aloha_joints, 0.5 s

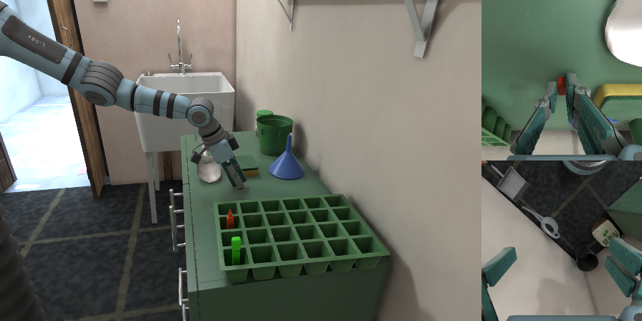R joints 70 0 45 0 -115 0, 553 -212 251, 0 0 -100, 0 100 0, 120. L joints 29 43 38 31 -54 15, 421 619 28, 30 30 -91, -71 70 0, 12. Torso joints 413. Camera 854 -14 472, -50 75 -44, 83 56 1
[0.508, 0.747, 0.667, 0.543, -0.940, 0.258, 0.10, 1.216, 0.000, 0.791, 0.000, -2.008, -0.001, 1.00, 0.413]

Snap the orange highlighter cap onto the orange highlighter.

[0.458, 0.787, 0.810, 0.562, -1.034, 0.319, 0.00, 1.214, 0.001, 0.797, 0.000, -2.011, -0.001, 1.00, 0.413]
